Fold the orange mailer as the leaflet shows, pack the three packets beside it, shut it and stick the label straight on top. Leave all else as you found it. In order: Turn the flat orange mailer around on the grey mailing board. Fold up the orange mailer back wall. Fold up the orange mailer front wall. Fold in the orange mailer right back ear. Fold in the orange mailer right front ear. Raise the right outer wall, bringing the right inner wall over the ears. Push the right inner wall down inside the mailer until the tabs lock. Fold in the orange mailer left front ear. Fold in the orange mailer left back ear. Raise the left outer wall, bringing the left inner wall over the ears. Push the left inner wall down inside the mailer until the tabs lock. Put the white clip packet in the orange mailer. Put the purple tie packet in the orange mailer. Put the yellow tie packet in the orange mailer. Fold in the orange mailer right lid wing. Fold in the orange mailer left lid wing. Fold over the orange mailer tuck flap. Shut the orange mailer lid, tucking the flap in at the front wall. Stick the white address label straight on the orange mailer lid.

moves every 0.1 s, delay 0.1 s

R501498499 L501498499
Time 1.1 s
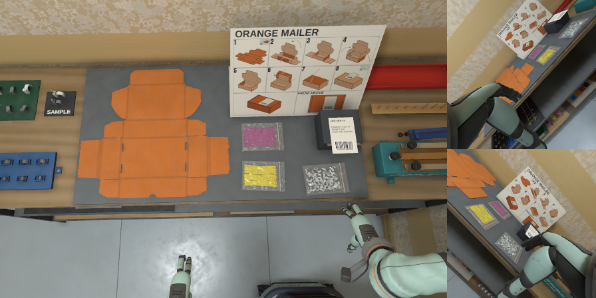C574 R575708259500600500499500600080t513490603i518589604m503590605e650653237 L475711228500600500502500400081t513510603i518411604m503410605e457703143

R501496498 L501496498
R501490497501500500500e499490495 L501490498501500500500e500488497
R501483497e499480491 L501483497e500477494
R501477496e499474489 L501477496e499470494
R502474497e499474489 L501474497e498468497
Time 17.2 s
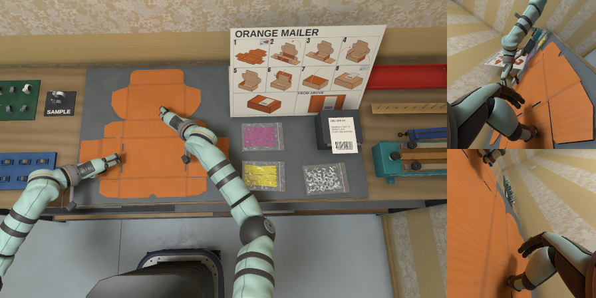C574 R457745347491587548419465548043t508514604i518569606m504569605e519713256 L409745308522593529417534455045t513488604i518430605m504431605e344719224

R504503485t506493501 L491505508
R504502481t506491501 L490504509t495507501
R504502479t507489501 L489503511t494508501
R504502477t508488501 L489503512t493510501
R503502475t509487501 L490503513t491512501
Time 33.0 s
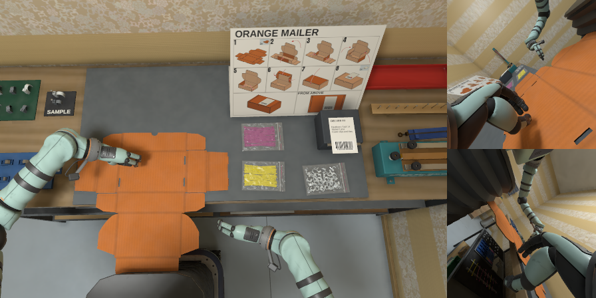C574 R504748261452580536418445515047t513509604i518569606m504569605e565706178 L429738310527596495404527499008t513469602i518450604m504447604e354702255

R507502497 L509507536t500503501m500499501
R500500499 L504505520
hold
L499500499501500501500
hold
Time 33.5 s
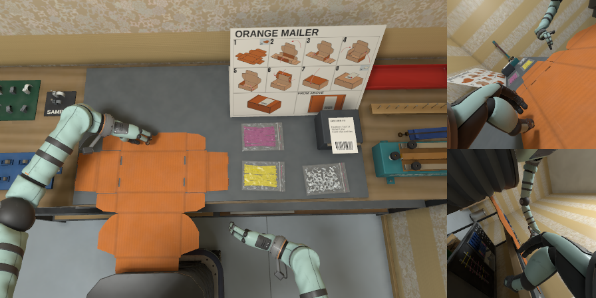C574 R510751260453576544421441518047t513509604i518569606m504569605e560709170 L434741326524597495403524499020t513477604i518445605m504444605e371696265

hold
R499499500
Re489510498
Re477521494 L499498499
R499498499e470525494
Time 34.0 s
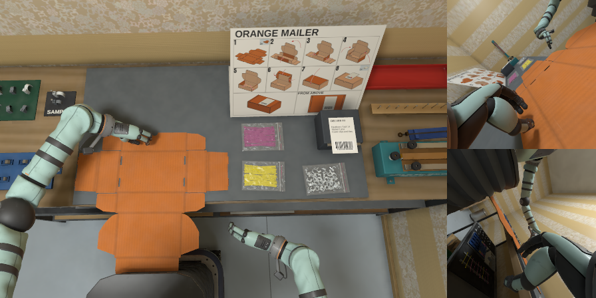C574 R509750260453576544421441518047t513509604i518569606m504569605e558710170 L434741326524597495403524499020t513477604i518445605m504444605e371696265

Re468525496
Re469522499
Re480514501
hold
hold
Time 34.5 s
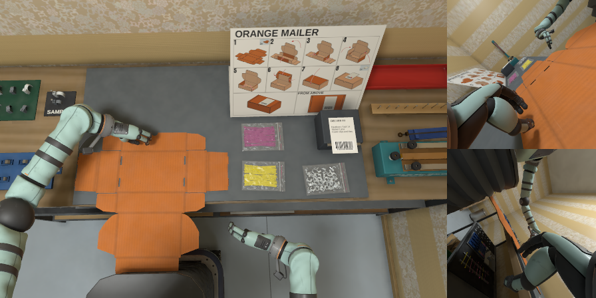C574 R509750260453576544421441518047t513509604i518569606m504569605e543722167 L433741326524597495403524499020t513477604i518445605m504444605e371696265

hold
Rt507503501i500505500m500502500
Rt529518498i501516498m500510501
Rt544538486i503538487m500529499
Rt538554471i504539482m500545490
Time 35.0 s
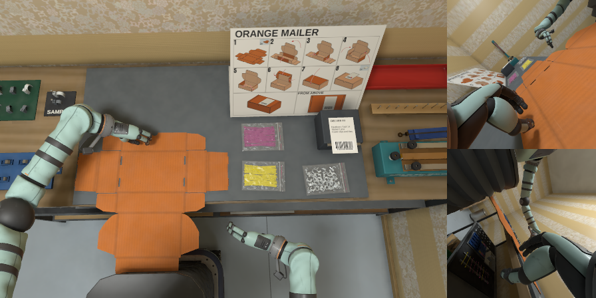C574 R509750260453576544421441518047t532518605i518581605m504576606e543722167 L434741326524597495403524499020t513477604i518445605m504444605e371696265

Rt510559462i503528483m500545481
Rt491544469i502513490m500529482
Rt486524483i501507493
Rt490509494i501505494m500505495
Rt494504499
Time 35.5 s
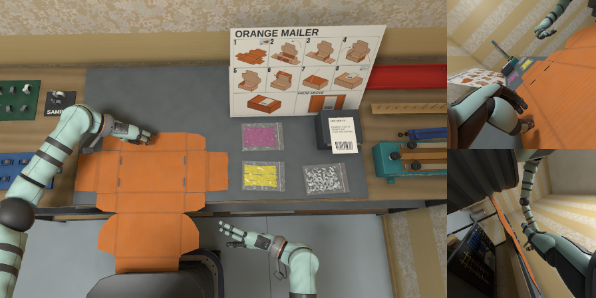C574 R509750260453576544421441518025t551585563i522618585m503627587e543722167 L434741326524597495403524499020t513477604i518445605m504444605e371696265

R496509499499499502500
R491524498497499506500
R489532499497499508500
R489531499497499508500
R492521499498499505500
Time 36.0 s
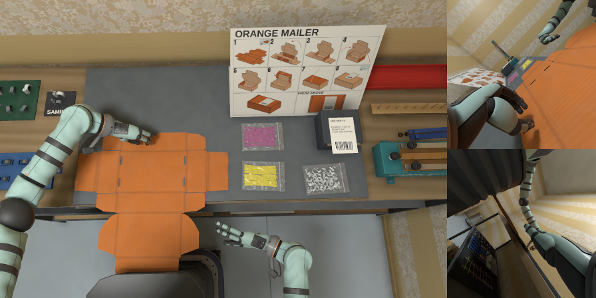C574 R505761260445573541427434519025t547587563i523620581m503629586e540725170 L434741326524597495403524499020t513477604i518445605m504444605e371696265

hold
hold
hold
hold
R492511501 L499504499
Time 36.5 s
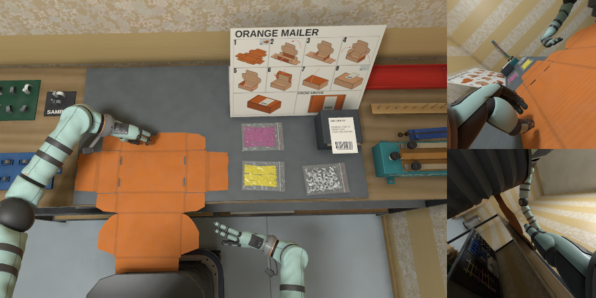C574 R504765259443572539429433519025t547587563i523620581m503629586e537727172 L433741326524597495403524499020t513477604i518445605m504444605e371696265

R483522502 L500509499
R472518503 L500510499
R464509504 L499510499
R461503504 L499510499
R461500503 L499509498
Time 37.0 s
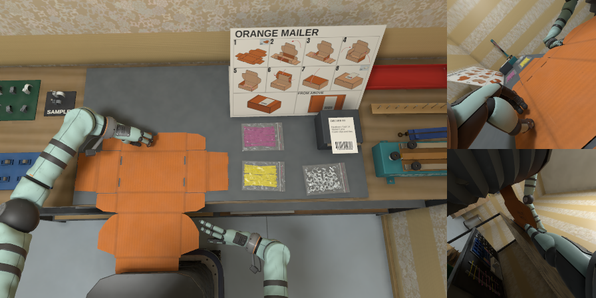C574 R490773262443572539429433519025t547587563i523620581m503629586e529731175 L433746326524597495403524499019t513476604i518445605m504444605e373698264

R462497504 L500508498
R466492505e492503502 Lt500503501
R480484503e504499499 L502507499
R495476502e508497496 Lt500505502
R501469502500500500500m500500499 Lt500506502
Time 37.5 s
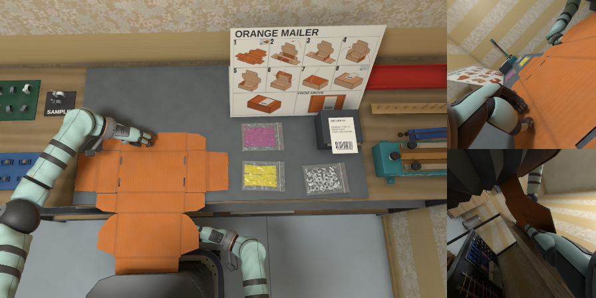C574 R474769263443572539428433519024t547587563i523620581m503629586e523733176 L433747326523597495403523499017t513474603i518445605m504444605e374698265

R502465504501500499500m500501499
R502463507502500497500 Lt500506502
R503463509502501496500 Lt500507502
R503463512502501495500
R503463515503501495500e513500516
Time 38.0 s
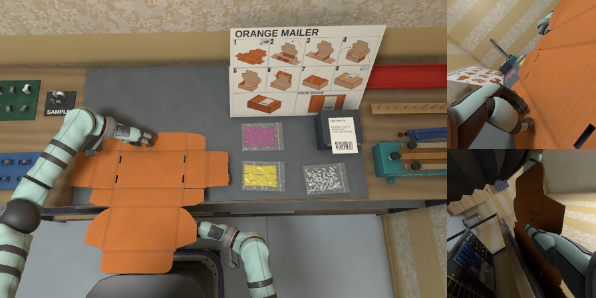C574 R476750267448575541424437519024t547587563i523620581m504627588e530731176 L433747326523597495403523499017t513475604i518445605m504444605e374698265

R502464517502501496500e511501520 Lt499508501
R502467518501500497500m499502497e512500525
R501470519501500499500
R500477517m498503496 Lt499509502
R500501500m498504495
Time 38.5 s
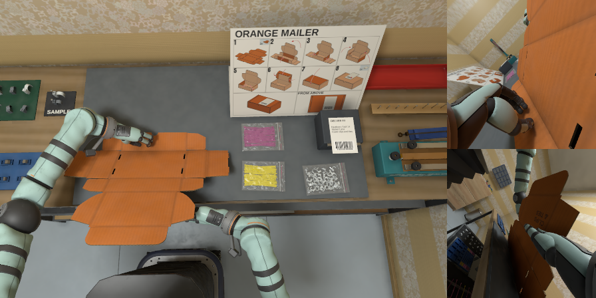C574 R477733276453577544421442518024t547587563i523620581m505627588e538731188 L433747326523597495403523499018t513476604i518445605m504444605e374697265

R499526482500500502500m498504495
R495538475499500504500m498503496e480502465 Lt499509502
R492542478498499506500e477503471 L500506497
R489543482497499507500e478503480 L500496498t499509502
R488540485497499507500m499501498e480502487 L500486498498499498500t500509502
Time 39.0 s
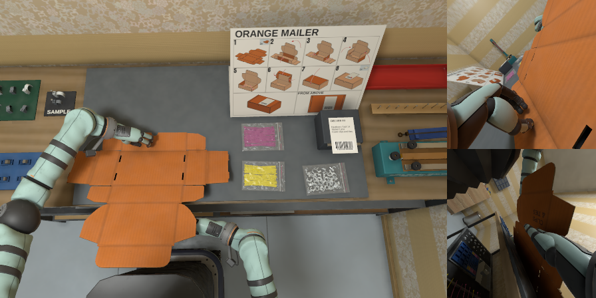C574 R474749267447574542425436518025t547587563i523620581m503631583e531731178 L433746326523597495403523499019t512477605i518445605m504444605e374698265

R492523490498499504500 L501481493491498493500
R497506495m500499501 L501483485483496489500t501496499
R500499498499500500500 L501490482479495488500t501493499
R500498499m501500500 L502494483478496487500
Rm501500500 L502496483477496486500t500497499
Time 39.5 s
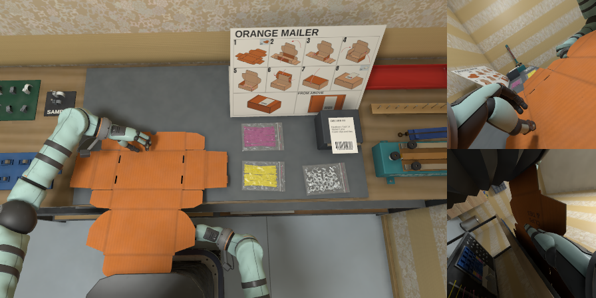C574 R471758264443572539428433519025t547587563i523620581m503630584e526732174 L435739319539588473408536485022t513479605i518445605m504444605e371699264

Rm501500500 L502498482478495487500
Rm500500501 L502504481482496490500e504520487
R500499499m500500501 L501511480487497492500e506522485
Rm500499501 L501516485493499496500e507515490
R500498501501500499500m500499501 L500516492498500499500e508506497
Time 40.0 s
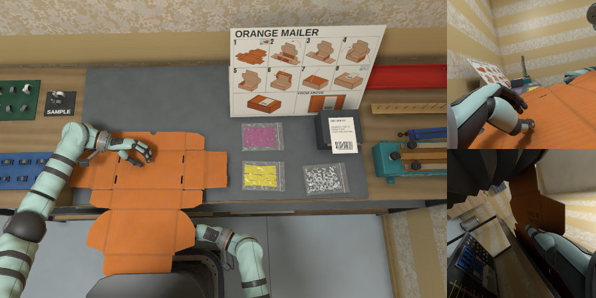C574 R471758264443572539428433519025t547587563i523620581m504629585e526732175 L436742309557565450418545465020t513477605i518445605m504444605e373707258

R500497509503501494500 L501516496
R499494518504501489500m499501500 L501515497
R498492522505501487500m497502498 L501511498t496508502
R497491522506502487500 Lt494512503
R495489521506502487500m496504496 Lt492516504
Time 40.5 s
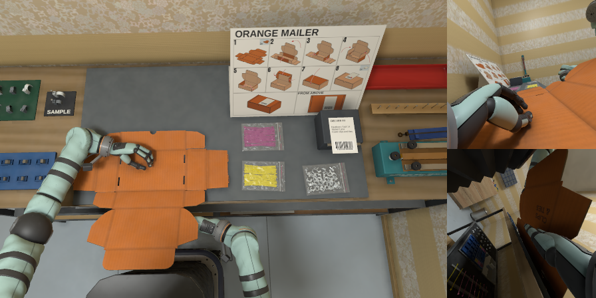C574 R471757272456578545418445516022t546587563i523620581m508625591e527733180 L436747308558564450418546465009t518466601i518445605m504444605e377709258

R493486520505501487500m495506493e492506519 Lt491518504
R493484519505501486500 Lt490520504
R495484519506501486500m493507492 Lt489522504
R498485520506499487500m491507492 Lt489524504
R500487522504497487500m489507491 Lt489525503
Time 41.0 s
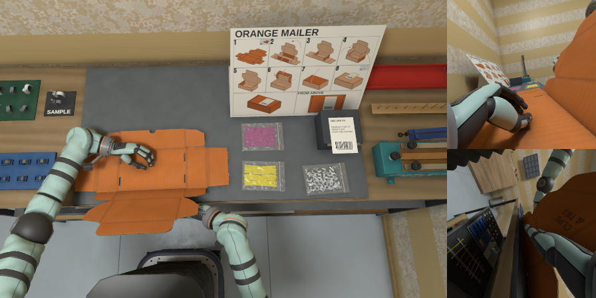C574 R469750283478581555406467510022t546587563i523620581m511624591e525736191 L436747308558564450418546465011t515468603i518445605m504444605e377709258

R501489522499496488500m489507491 Lt490526502
R501493522494496488500m488506491e505496544 Lt490527501
R501498521489497488500m487506491e503493548 Lt490528501
R500501519486499490500m488505492 Lt490529501
R500501512490500494500m488503493 Lt490529500
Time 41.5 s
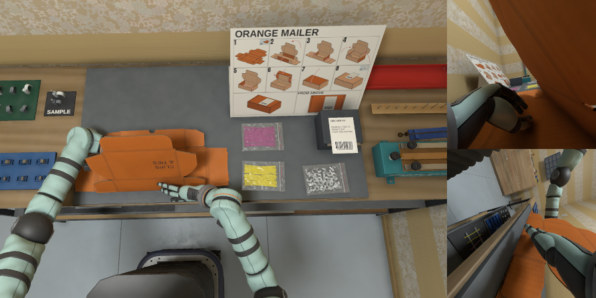C574 R471748294492588546400490502026t546587563i523620581m505631583e528734213 L437747308558564450418546465014t514471603i518445605m504444605e377708258

Rm490502495 Lt489531500
Rm492501495 Lt489532500
Rm494500496 Lt488532500
Rm494499497 Lt488533500
Rm497499499 Lt488534499
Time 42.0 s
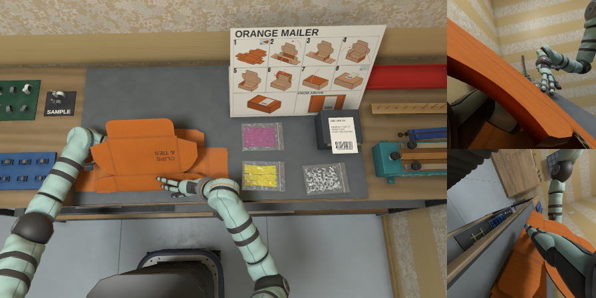C574 R471748296495591541400494502027t546587563i523620581m498634577e529732220 L437747308558564450418546465015t514472603i518445605m504444605e377709258

Rm497497501
R499498494504502504500m498496504 Lt488534499
R499497484511504509500m500496505
R501499477511506512500m500496506 Lt488533499
R503503474507506513500m502496506 Lt487532499
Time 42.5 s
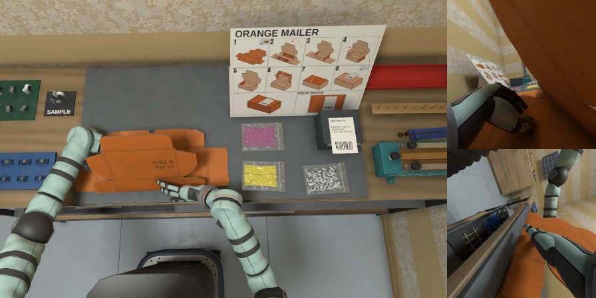C574 R471747291489586550401484504026t546587563i523620581m497632578e528734212 L437747309558564450418546465016t514474603i518445605m504444605e377709258

R510506474502506514500m501496506e498501452 Lt488531499
R517509474498505514500m502497505e505496457
R522511474496503514500m502497504e513492463 Lt488530500
R526510474495501514500m504498503e516489467 Lt488529500
R537505479496501510500m503499503e523485475 L496500497501500501500t488528500
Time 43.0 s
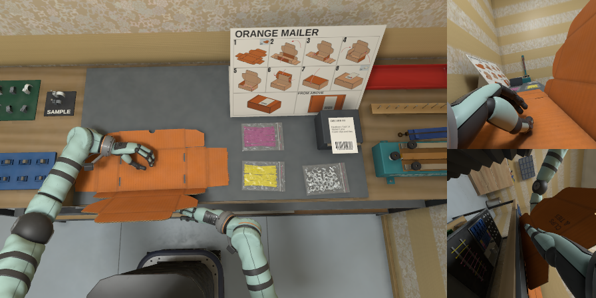C574 R479752277471580552410459513024t546587563i523620581m501627585e530733186 L437747308558564450418546465016t514473603i518445605m504444605e377709258

R551497487497501505500m502500502e531482483 L496491496503500501500
R553489495495504502500m501500501e532482492 L496488493510501503500t489525499
R548483503492508503500m501502498e529483499 L496490488518502504500t493517499
R527478514487514504500e522489510 L495493485523502504500t496509499
R501475525482519504500e515496524 L495495484525502505500t500502500
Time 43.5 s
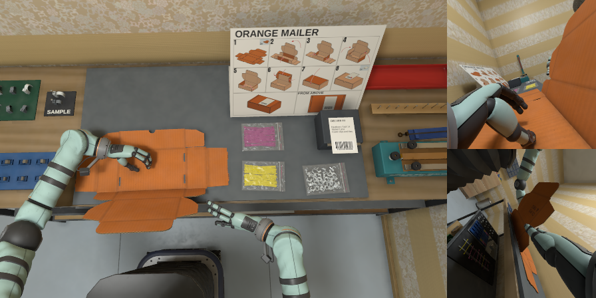C574 R505748274467583545416452527024t546587563i523620581m504628586e546724178 L436743305554575462416547475037t504494604i518445605m504444605e369712252

R486474531479522505500e509502536 L495496484525502505500t503494501
R481475533479522505500e502505544 L496496485524502504500t507485501
R480475533480523505500e496507550 L497497489517502503500t507484501
R480474533480523504500e491505556 Lt506488500
R480474534480523505500e489501561 Lt503493500
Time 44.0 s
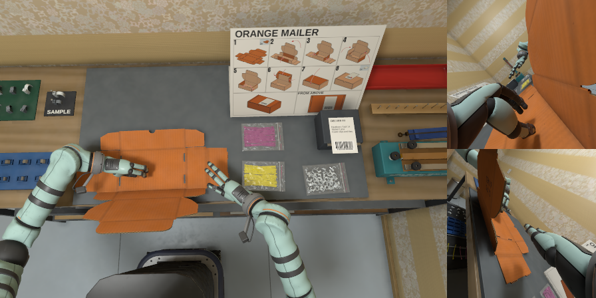C574 R498735290473594522442466574025t546587563i523620581m504629585e550725198 L434742300546588493411546496025t510482605i518445605m504444605e359718241

R480474534480523505500e487495563
R481475533479523505500e485490564
R481474532480522505500
R481475532480522505500
R482476531480522505500
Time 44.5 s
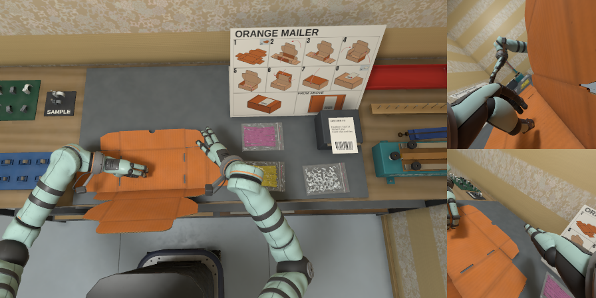C574 R487722309468595496481498598025t546587563i523620581m504629585e543720232 L434742300547588493411546496020t512477605i518445605m504444605e359718241

R488482521486516503500
R495491508495507501500
hold
hold
hold
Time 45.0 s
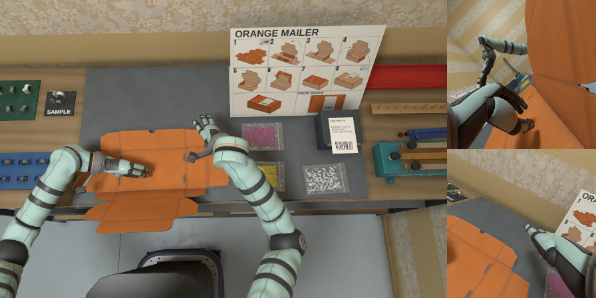C574 R482716316463592487499514599025t546587563i523620581m504629585e538712248 L434742300547588493412546496020t512477605i518445605m504444605e358718241

hold
Rt501500500i500500501
Rt511491505i499498504m500497504
Rt519469519i497485514m500490509
Rt509444534i496477519m499478515
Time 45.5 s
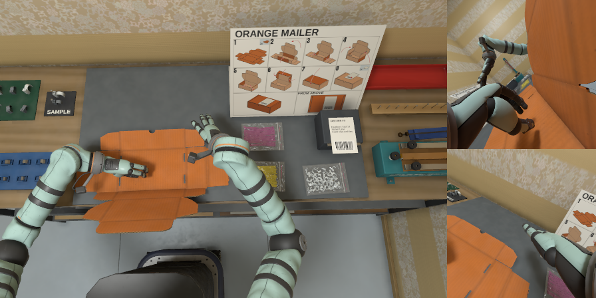C574 R482716316463592487499514599028t553583566i522619583m504627587e538712248 L434742300547588493412546496020t512477605i518445605m504444605e359718241

Rt478427537i497478516m499471515
Rt453431524m500479509
Rt456454508i499493503m500487504
Ri499495502m500491502
Rt490490497i499496502m500493501
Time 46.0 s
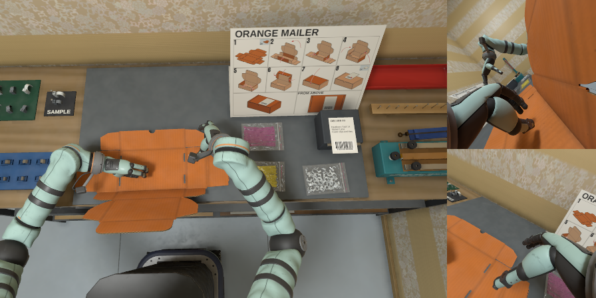C574 R482716316463592487499514599080t520496605i518593602m503596604e538712248 L434742300547588493412546496020t512477605i518445605m504444605e359718241

Rt495496499i500496502
Ri500498501m500498500e512490502
Re526476505
Rt499500500e531468506
R500498499500500501500e528465506
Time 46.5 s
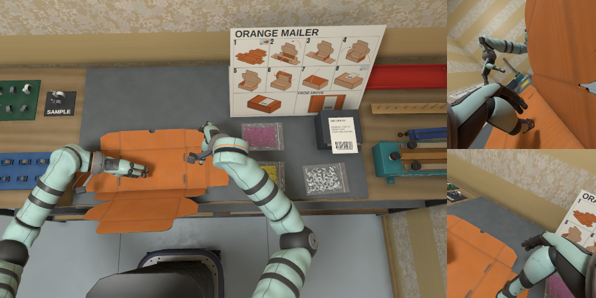C574 R482716316463592487499514599080t513490603i518589604m503590605e544707249 L434742300547588493412546496020t512477605i518445605m504444605e359718241

Re524463506
R500498499e518468505
Re509483503
hold
hold
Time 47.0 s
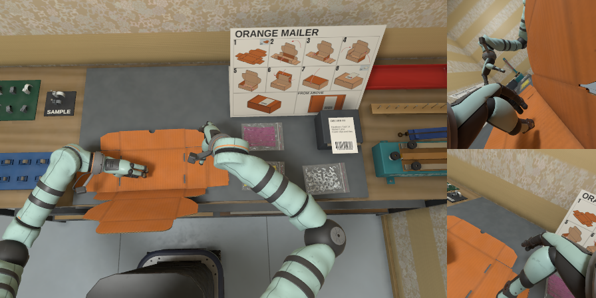C574 R482716316462592487499514599080t513490603i518589604m503590605e555691252 L434742300547588493412546496020t512477605i518445605m504444605e359718241

R497499501500499499500m500499500 L500499499
R483504511497494494500t500506501i500494501m500494500 L500503500
R467508523495487489500t500511501i500489501m500488500 L500507501500499500500
R458510528494484487500t500512501i500488501m500488500 L499508502500498500500
R457511528494484487500t500512500i500489500m500488500 L499508501500498500500
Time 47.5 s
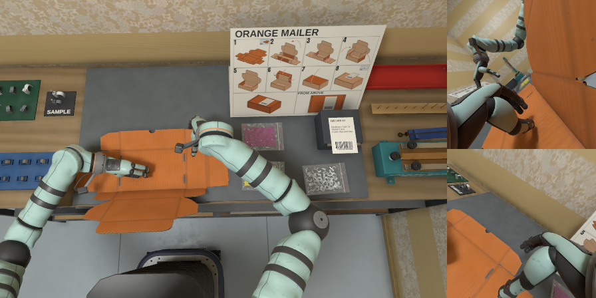C574 R473719323475594477488520597070t513498605i518580606m503581605e546689260 L434744300546588493411546495020t512477605i518445605m504444605e359718241

R459514527495485487500t500511500i500489500m500488500 L500507500500498500500
R463519524496486488500t500504500i500498500m500498500 L500508500t500501500
R475530516498491492500t501516498i500491499m500495499 L501507499500499500500
R488538509499495496500t500503500i500497500m500497500 Lt499508502
R496526504t500511499i500492499m500494500 Lt498511502
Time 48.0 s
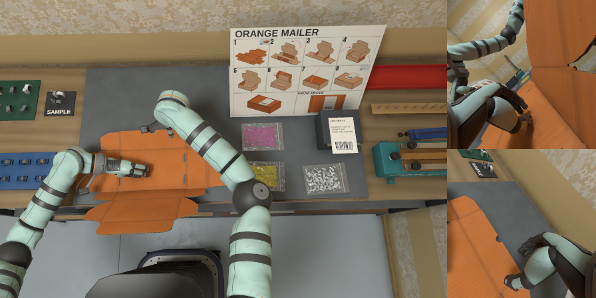C574 R456732335500594466471533590042t513514604i518567605m503570605e514685274 L433747301547588494412547492012t514469602i518445605m504444605e360720240

R500509501t500496500i500501500m500499500 Lt498513503
Rt500496500i500502500 Lt497514503
Rm500501500 Lt497515503
Lt497516503
Lt497517503
R500501499 Lt497519503
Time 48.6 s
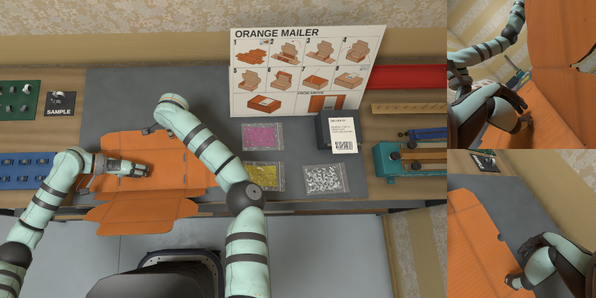C574 R455737335501594466470533590043t513512604i518567605m503568605e510687273 L433747301547588494412547492013t514470603i518445605m504444605e360720240

R500507499 L501504499t497520503
R501513499 Lt496521503
R501514499 Lt496522502
R501512498 Lt496522502
R501508496 Lt496523502
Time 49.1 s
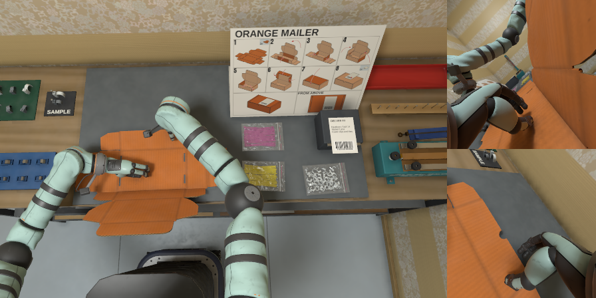C574 R455742335501594466470533590043t513512604i518567605m503568605e509690273 L434746301547588494412547492015t514472603i518445605m504444605e360720240

R500504494 Lt496524502
R500501492 Lt496525502
R501498492500499500500 Lt495526502
R502492493500497501500 Lt495526501
R502488492501494502500 Lt495527501
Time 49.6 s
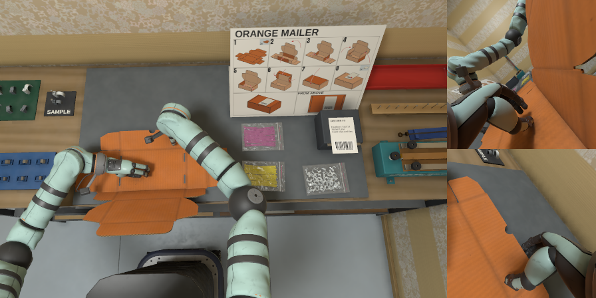C574 R456745332502594466470533590044t513512604i518570605m503568605e512692271 L434746301547588494412547492016t514473604i518445605m504444605e360720240

R502486490503491503500i500496500
R503485487505487504500 Lt494528501
R504485485506483505500i501493500
R505487483505480506500i501492500 Lt493529500
R505490481504477507500i501491500
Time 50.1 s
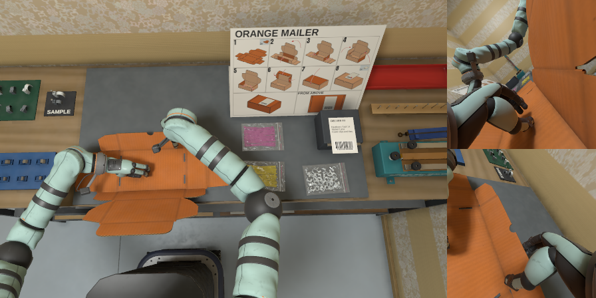C574 R457738327502596473451524584046t513511604i517572605m503568605e522693269 L434746301547588494412547492017t514474604i518445605m504444605e360720240

R505493480503476507500i501491500 Lt493529500
R505497480503475506500i501491500
R504501481502475505500i500491500
R504506482502476505500i500491499 Lt493529500
R502506488501483503500
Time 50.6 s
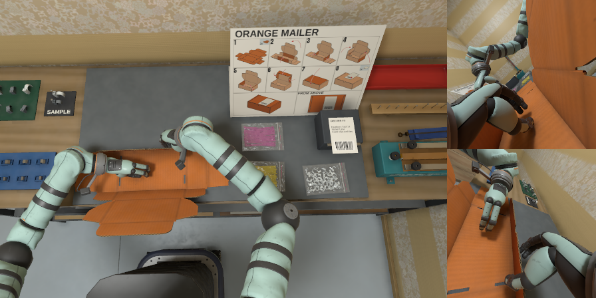C574 R460736317501598481417511555044t513511604i518569606m503568605e532697264 L434746301547588494412547492017t513475604i518445605m504444605e360720240

R499500502499504500500
R495495515497522497500i501494500
R493498518495529498500i501497500
R492502517495531500500
R492504517496531500500i500502500
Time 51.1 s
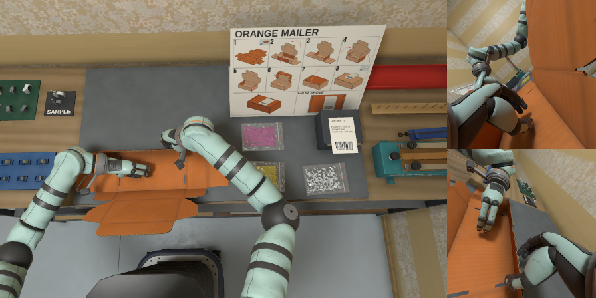C574 R459736319497598478425512565041t513511604i518561605m503568605e531697264 L434746301547588494412547492018t513475604i518445605m504444605e360720240

R491505516497531501500i500503500
R491505513497531503500i500504501
R492505510497531505500i500504500e489510497
R491505506498531507500i500503500 Lt493529500
R492504504499526507500
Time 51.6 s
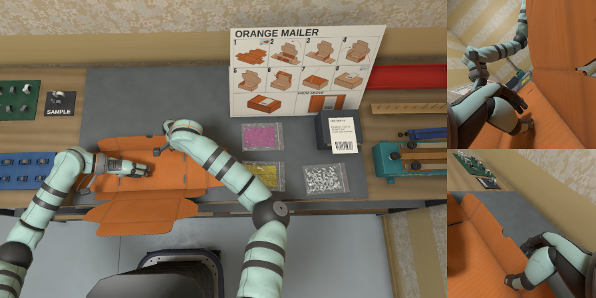C574 R455739327479595477473517595043t513511604i518566605m503568605e525699265 L434746301547588494412547492018t513475604i518445605m504444605e360719240

R496503502500514504500
R499501500500505501500
hold
R499499500
hold
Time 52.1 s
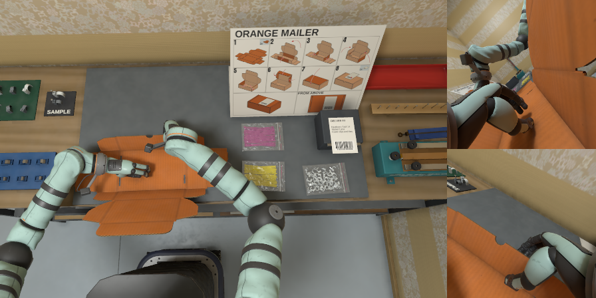C574 R453740328468593483497517599043t513511604i518567605m503568605e523702263 L434746301547588494412547492018t513475604i518445605m504444605e360719240

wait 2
R498499501 Lt494528500
hold
R499500500
hold
Rt500501500i499499500m500499500 Lt495525501m500501500
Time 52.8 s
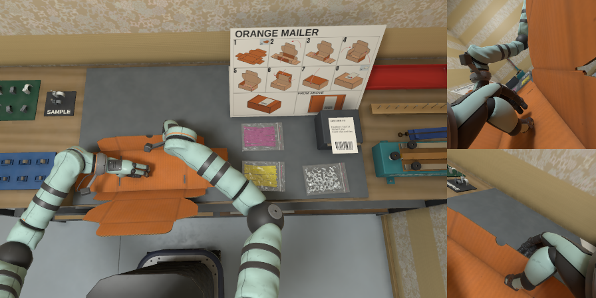C574 R452741328468593483496517599043t513511604i518567605m503568605e523702263 L434746301547588494412547492018t513475603i518445605m504444605e360719240

R500499499502500500500t500505500i499495500m500495500 Lt498506502i500503501m500504500
R499500497504500500500i500495500 Lt499502501
Rt500505500i500495500m500496500 Lt499501501i500503500
R500499499501500500500t500504500i500496500m500496500 Lt499502502
R501499499t500504500i500496500m500496500 L499492500t499503501i500504499m500502499
